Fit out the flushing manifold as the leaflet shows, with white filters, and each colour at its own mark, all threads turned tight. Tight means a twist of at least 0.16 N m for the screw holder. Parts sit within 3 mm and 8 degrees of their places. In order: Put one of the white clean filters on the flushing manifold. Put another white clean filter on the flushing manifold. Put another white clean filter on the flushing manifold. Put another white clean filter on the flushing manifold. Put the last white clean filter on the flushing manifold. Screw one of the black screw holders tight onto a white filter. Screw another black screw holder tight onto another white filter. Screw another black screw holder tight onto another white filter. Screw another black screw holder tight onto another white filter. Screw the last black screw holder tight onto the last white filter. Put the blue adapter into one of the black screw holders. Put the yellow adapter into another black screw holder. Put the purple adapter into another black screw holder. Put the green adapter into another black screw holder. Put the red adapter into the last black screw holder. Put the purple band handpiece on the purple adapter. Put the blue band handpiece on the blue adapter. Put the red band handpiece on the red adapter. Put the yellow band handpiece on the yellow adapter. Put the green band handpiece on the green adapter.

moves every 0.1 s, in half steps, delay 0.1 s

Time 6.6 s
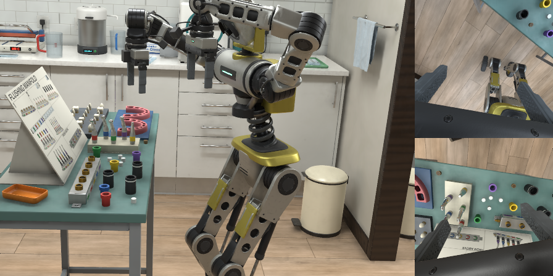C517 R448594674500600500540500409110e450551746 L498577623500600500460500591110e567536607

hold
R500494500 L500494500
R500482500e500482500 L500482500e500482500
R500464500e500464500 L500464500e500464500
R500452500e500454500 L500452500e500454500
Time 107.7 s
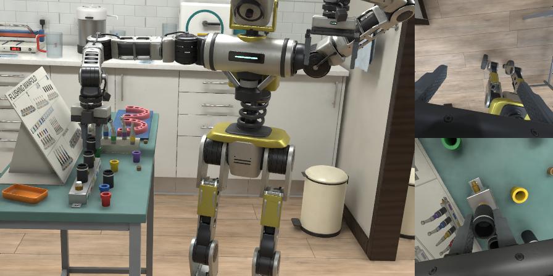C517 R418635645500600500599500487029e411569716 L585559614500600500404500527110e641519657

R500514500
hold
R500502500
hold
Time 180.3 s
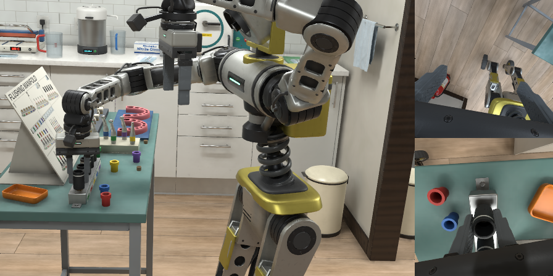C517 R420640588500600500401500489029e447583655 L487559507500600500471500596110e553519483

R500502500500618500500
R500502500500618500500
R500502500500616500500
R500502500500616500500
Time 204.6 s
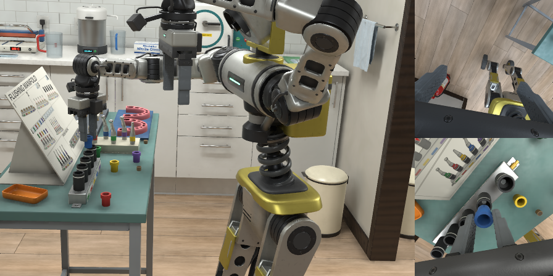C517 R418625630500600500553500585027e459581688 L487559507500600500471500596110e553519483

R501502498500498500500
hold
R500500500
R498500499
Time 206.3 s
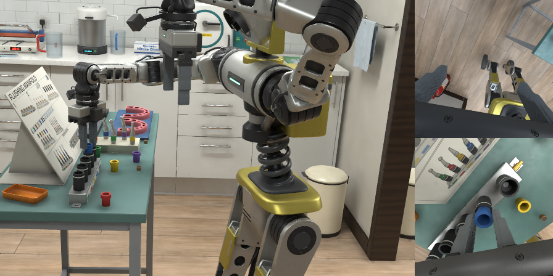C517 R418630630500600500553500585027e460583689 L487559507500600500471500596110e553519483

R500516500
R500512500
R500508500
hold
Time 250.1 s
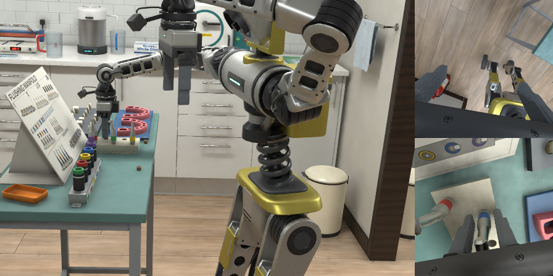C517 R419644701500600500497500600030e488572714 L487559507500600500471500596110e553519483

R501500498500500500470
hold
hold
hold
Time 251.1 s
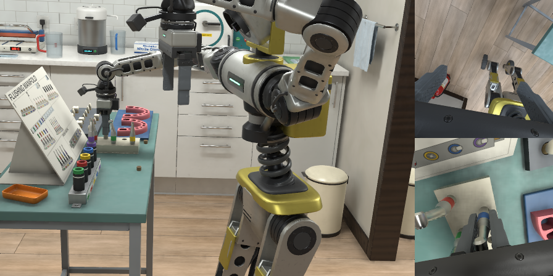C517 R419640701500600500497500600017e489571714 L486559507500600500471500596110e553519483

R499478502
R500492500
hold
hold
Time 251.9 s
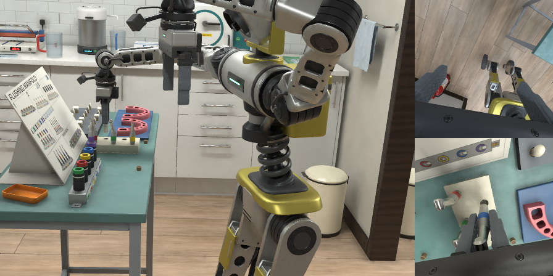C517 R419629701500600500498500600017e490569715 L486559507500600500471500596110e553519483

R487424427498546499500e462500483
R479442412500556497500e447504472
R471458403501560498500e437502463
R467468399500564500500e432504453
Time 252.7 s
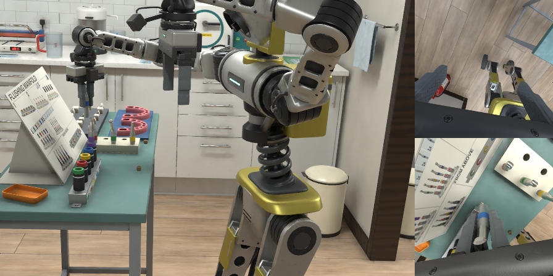C517 R409608664501600500571499571017e468570701 L486559507500600500471500596110e553519483

R513508394500568500500
R530518399500566500500
R545532412500558500500
R551542430498546499500
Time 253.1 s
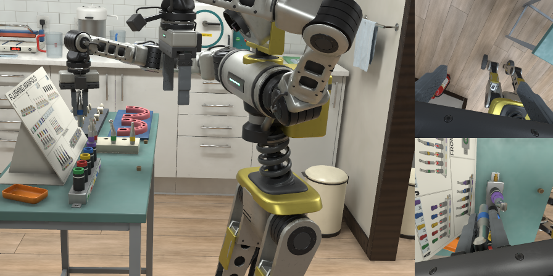C517 R411610641500600501596500528017e459573690 L486559507500600500471500596110e553519483

R536546459497528500500
R516540485498512499500
R505524497500504500500
hold
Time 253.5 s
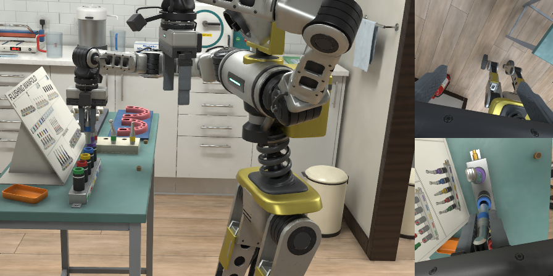C517 R418619630500600500600500505017e459577689 L487559507500600500471500596110e553519483

hold
hold
R499504502
R497510500
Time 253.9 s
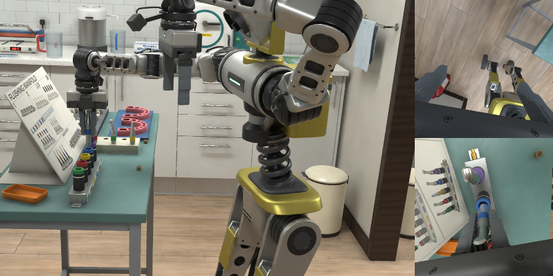C517 R418620630500600500600500505017e459578689 L487559507500600500471500596110e553519483

R499512502
R500510500
R500510500
R500510500
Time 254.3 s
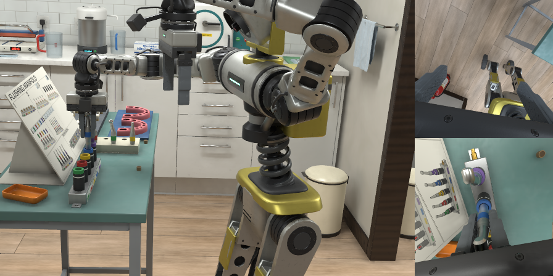C517 R418622630500600500600500505017e459578689 L487559507500600500471500596110e553519483

R500508500
hold
hold
hold
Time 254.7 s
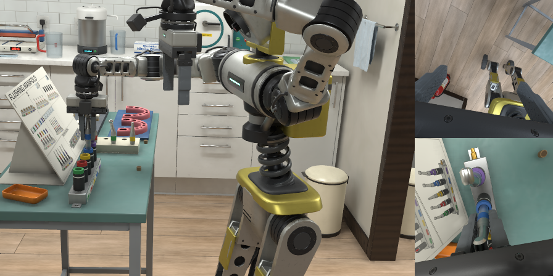C517 R418624630500600500600500505017e459579689 L487559507500600500471500596110e553519483

R500506500
R500514500
R500520500
R500520500
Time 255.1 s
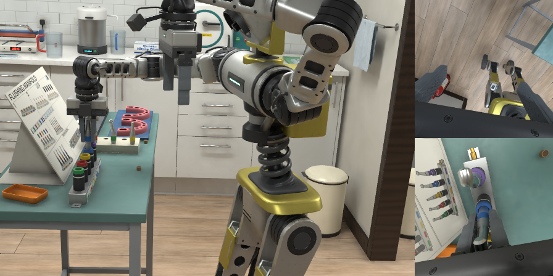C517 R418626630500600500600500505017e459579689 L487559507500600500471500596110e553519483

R500518500
R500516500
R500510500
R500506500
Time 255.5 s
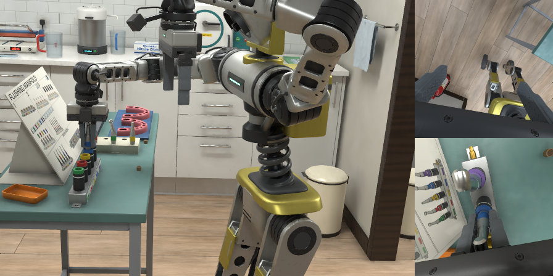C517 R418630630500600500600500505017e460581689 L487559507500600500471500596110e553519483

hold
R500502500500500500513
hold
hold
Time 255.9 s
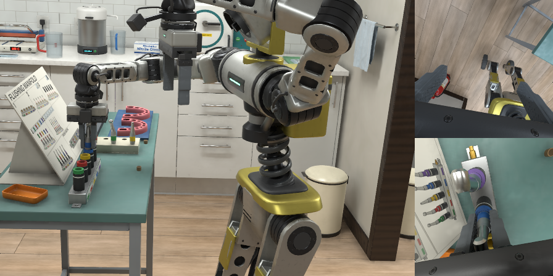C517 R418630630500600500600500505030e460581689 L487559507500600500471500596110e553519483

hold
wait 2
R500474500
R500444500
R500418500
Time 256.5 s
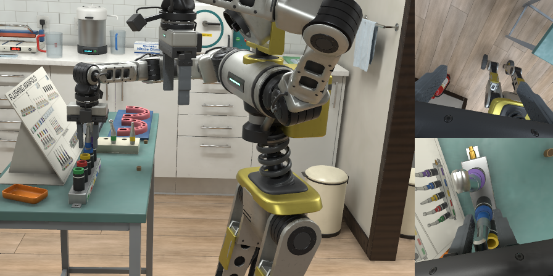C517 R418628630500600500600500505030e460581689 L486559507500600500471500596110e553519483

R500408500
R499422507501494498500
R497444521501484498500e500468506
R492468552498460499500e519474530
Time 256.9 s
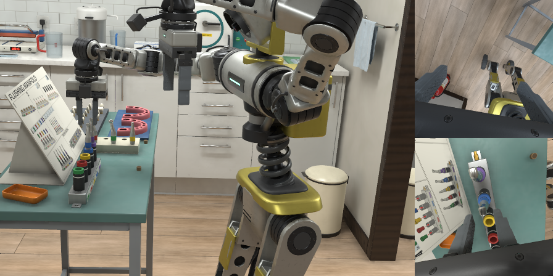C517 R418611631500600500600500507030e458575688 L487559507500600500471500596110e553519483

R490486584498436499500e536484550
R487500603500424500500
R486508607500418500500
R486514607500416500500
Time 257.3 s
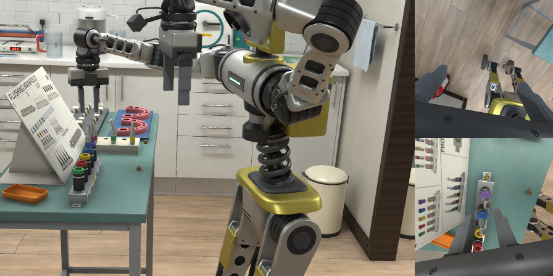C517 R416606647501600500589500546030e465571697 L487559507500600500471500596110e553519483

R486518607500416500500
R486522607502418501500
R485530604502418501500
R486536597500424500500
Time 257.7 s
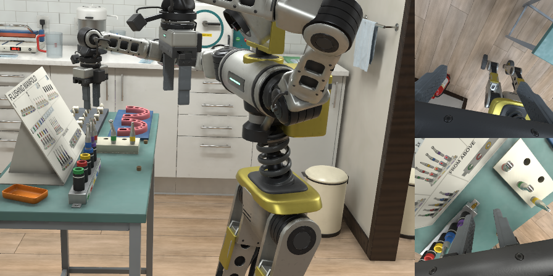C517 R413610671501600500545500589030e474570706 L487559507500600500471500596110e553519483

R488542586500434500500
R494542556499456502500
R497536524502478501500
R499520504502492501500
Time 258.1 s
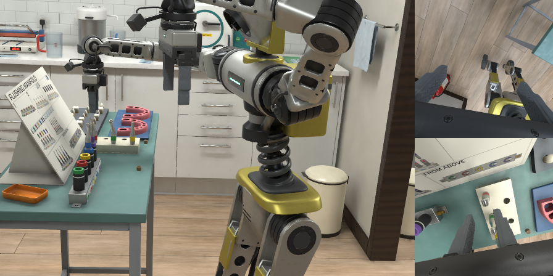C517 R411619688501600499500501600030e480571710 L487559508500600500471500596110e553519483

R500506500
hold
R500500500
R500504500
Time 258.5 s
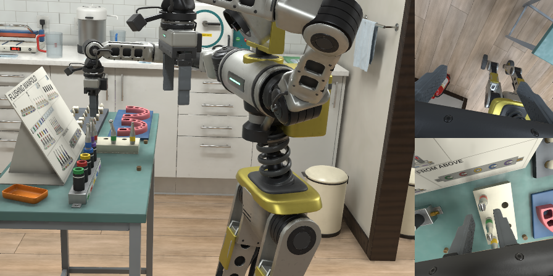C517 R411622689500600500496500600030e480571710 L487559507500600500471500596110e553519483

R500522497
R501542498
R500562500
R500572500
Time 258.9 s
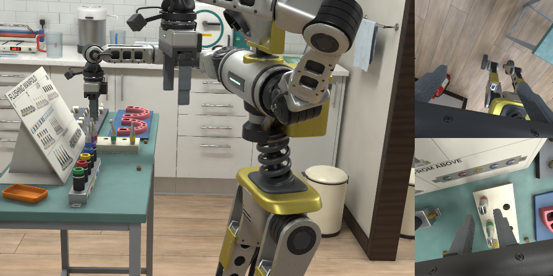C517 R411626689500600500496500600030e480572710 L487559507500600500471500596110e553519483

R500568500
R500556500
R500538500
R500522500
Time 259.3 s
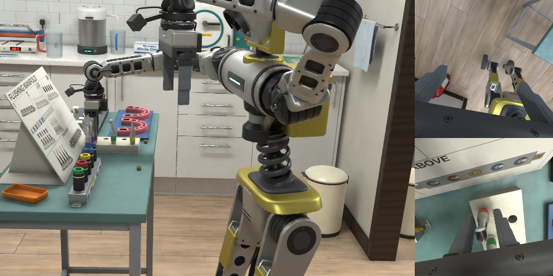C517 R411641689500600500496500600030e480575709 L487559507500600500471500596110e553519483

R500510500
hold
hold
R500500500500500500470
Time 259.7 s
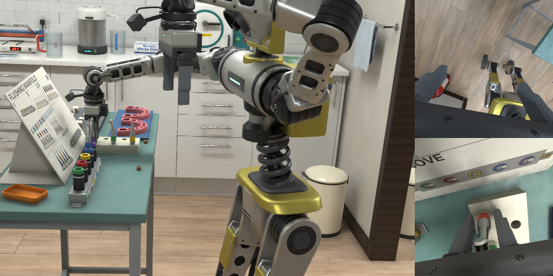C517 R411644689500600500496500600030e479576709 L487559507500600500471500596110e553519483

hold
hold
hold
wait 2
R500482500
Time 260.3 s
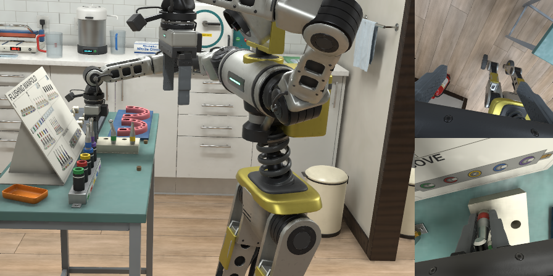C517 R411644689500600500496500600017e479576709 L487559507500600500471500596110e553519483

R500464500
R500458500
R500464500
R500478500
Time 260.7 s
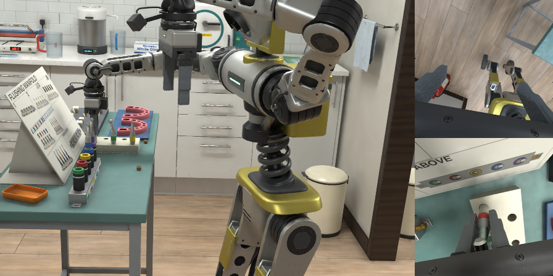C517 R411637689500600500496500600017e480574709 L487559507500600500471500596110e553519483

hold
hold
hold
R500484482500508500500
R502468462500520500500
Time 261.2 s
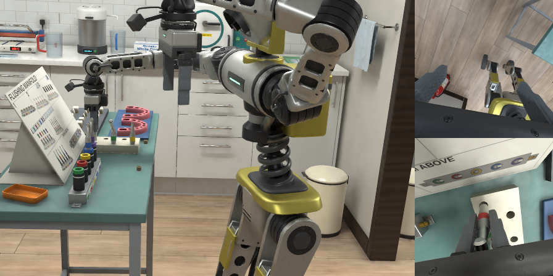C517 R412635689500600500497500600017e480574710 L487559507500600500471500596110e553519483

R499462435500532500500
R496464414500544500500e469500478
R491468404500548500500e458498469
R488470402500550500500
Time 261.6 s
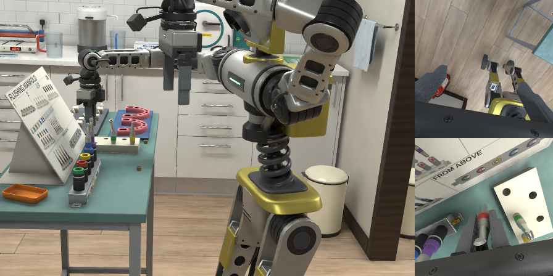C517 R411627673500600500524500597017e476574707 L487559507500600500471500596110e553519483

R485474402498550499500
R484476400498550499500
R484478400500552500500
R489480400500552500500
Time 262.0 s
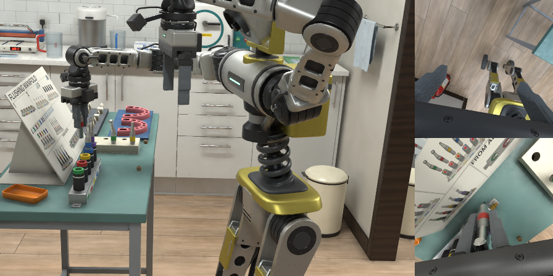C517 R407621652500600500558500582017e465574697 L486559507500600500471500596110e553519483

R495482400500552500500
R501484399500552500500
R509484399500554500500
R521486401500554500500
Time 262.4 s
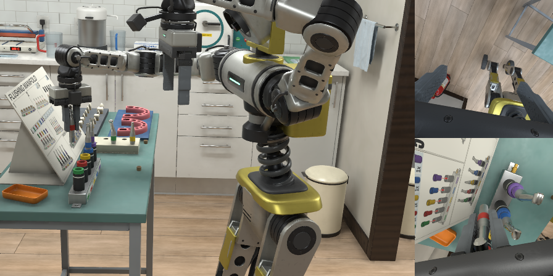C517 R406617630501600500585500553017e455575683 L486559507500600500471500596110e553519483

R534490404500552500500
R544494411500548500500
R550502424500542500500
R549510439498536499500
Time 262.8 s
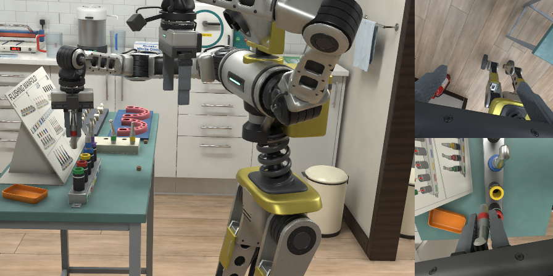C517 R413616609500600500598500518017e450576671 L487559507500600500471500596110e553519483

R532520464498522499500
R513524485
R505516497500502500500
hold
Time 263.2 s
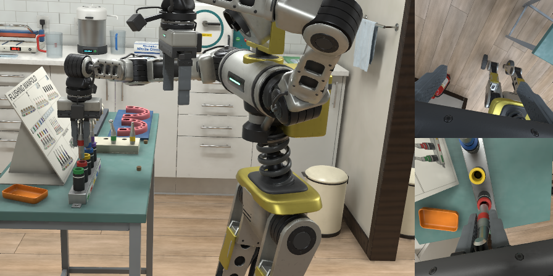C517 R419620602501600500600499505017e449579667 L486559507500600500471500596110e553519483

hold
hold
R497504500
R498510499
R500512500
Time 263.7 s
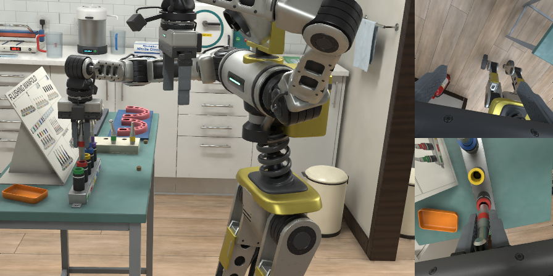C517 R419620602500600500600500505017e449579667 L487559507500600500471500596110e553519483

R500510500
R500510500
R500510500
R500506500
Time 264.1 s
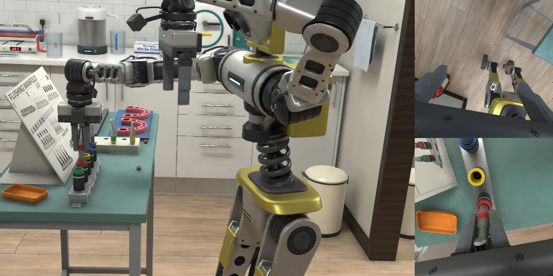C517 R419623602500600500600500505017e449580667 L487559507500600500471500596110e553519483

R500502500
hold
hold
R500508500
R500514500
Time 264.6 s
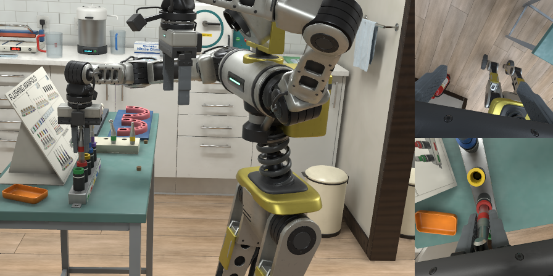C517 R419624602500600500600500505017e449581667 L487559507500600500471500596110e553519483

R500520500
R500520500
R500518500
R500514500
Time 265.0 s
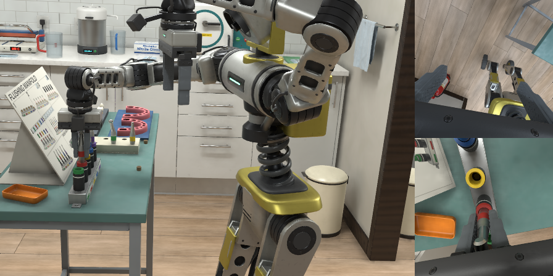C517 R419628602500600500600500505017e449582667 L487559507500600500471500596110e553519483

R500512500
R500508500
hold
R500502500500500500513
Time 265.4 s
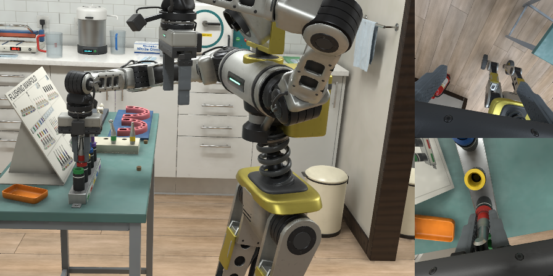C517 R419630602500600500600500505017e450584667 L487559507500600500471500596110e553519483

hold
hold
hold
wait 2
R500474500
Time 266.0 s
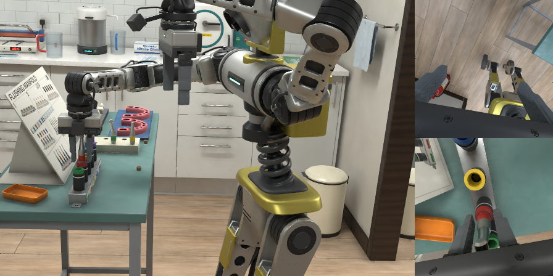C517 R419631602501600500600499505030e450584667 L487559507500600500471500596110e553519483

R500446500
R500420500e491458498
R500410500e493454499
R500422506500498500500e494454500
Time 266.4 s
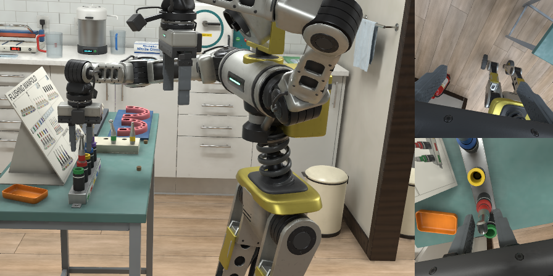C517 R419620602500600500600500505030e449579667 L487559507500600500471500596110e553519483

R504446514500494500500e499454513
R511468545500480500500e512454547
R519480575500468500500e526472576
R524492593500460500500
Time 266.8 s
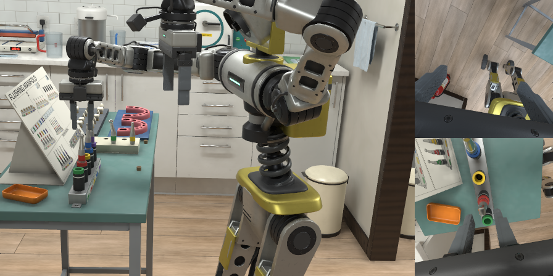C517 R420607607500600500599500512030e449568671 L486559507500600500471500596110e553519483

R526498600500456500500
R526504603500454500500
R526506603501454498500
R526508603501456498500
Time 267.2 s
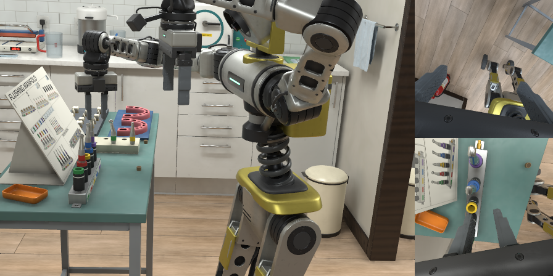C517 R426606628499600499590501543030e459568691 L486559507500600500471500596110e553519483

R526508603500456500500
R526512603500454500500
R526514603501454498500
R525516602501454498500
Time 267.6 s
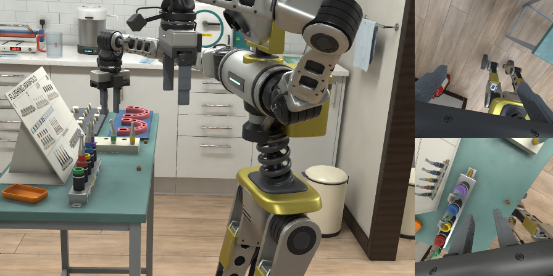C517 R432609651500600499571501570030e476568707 L487559507500600500471500596110e553519483

R525516602500456500500
R526520600500456500500
R526522600502456501500
R524528593502458501500
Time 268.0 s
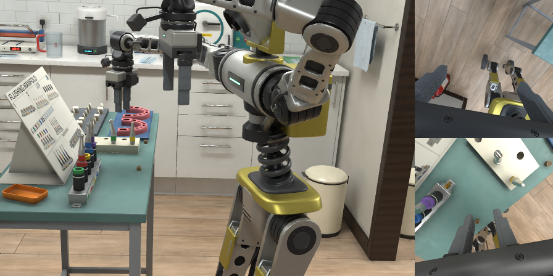C517 R438612673500600499544501590030e495566717 L487559507500600500471500596110e553519483

R521532579501464498500
R512534550501476498500
R504532522
R502520507
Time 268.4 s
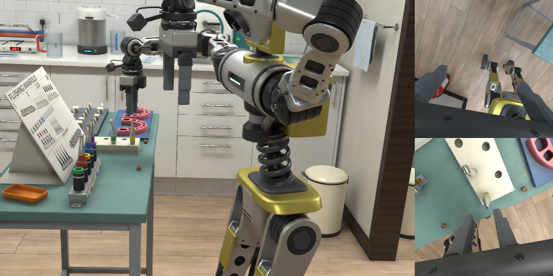C517 R443619689500600500520500598030e508563720 L487559507500600500471500596110e553519483

R502506501500498500500
hold
hold
R498522499
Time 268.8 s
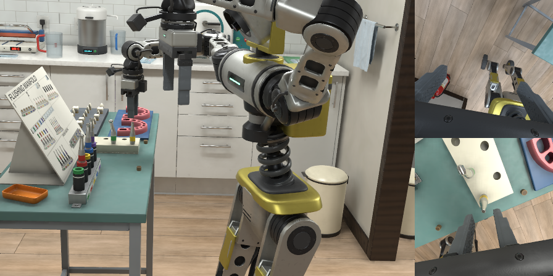C517 R443622690500600500518500598030e509562720 L487559507500600500471500596110e553519483

R498544499
R500564500
R500572500
R501568498
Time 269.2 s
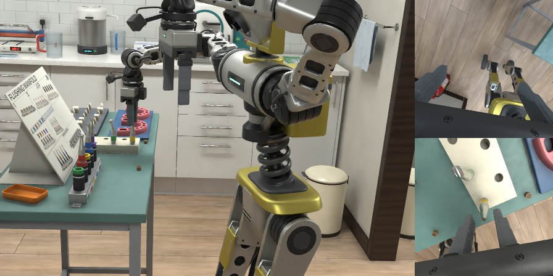C517 R443630690500600500518500598030e507563720 L487559507500600500471500596110e553519483

R500554500
R500538500
R500522500
R500510500
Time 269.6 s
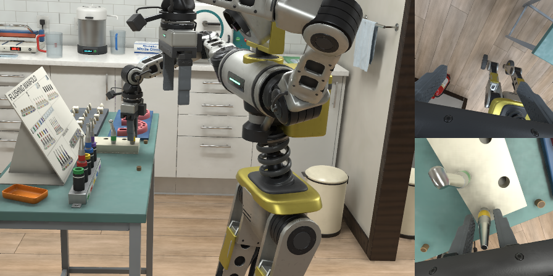C517 R443642690501600500518500598030e504563720 L487559507500600500471500596110e553519483

hold
hold
R500500500500500500470
hold
